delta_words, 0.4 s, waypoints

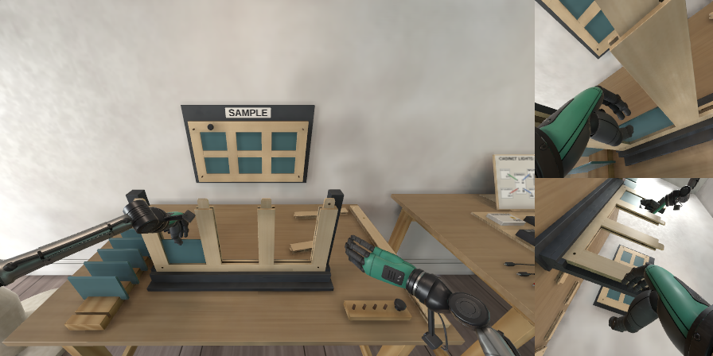R 289 432 378, 12 31 94, -99 -8 15, 67, tips 15 6 124, 21 88 126, 4 87 126, -13 88 122, -28 90 109. L -297 460 460, 0 100 7, 10 7 -99, 17, tips 15 -31 124, 23 -63 125, 6 -63 125, -10 -40 65, -22 -40 58. Base. Head 0 24. Camera 1423, 0 45 90, 100 0 0

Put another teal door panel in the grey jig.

R right 0 open 1i500501500m500501500r500501500l500500500 L left 11 up 36 near 68 tipaway 0 open 6t500504500i500495500m500495500r500500502l500500500 B500500500
